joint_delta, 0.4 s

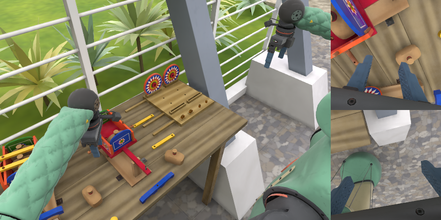R joints 127 86 -96 134 -66 110 -128, 450 -439 302, 0 0 -100, 0 -100 0, 110. L joints 106 66 -96 119 -81 94 -78, 652 343 175, 0 0 -100, -75 66 0, 44. Torso joints 553. Base. Camera 103 526 833, 54 -50 -67, -68 -73 0

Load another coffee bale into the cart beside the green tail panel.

R500499500499500500500500 L492573469523467480617500 B500500500
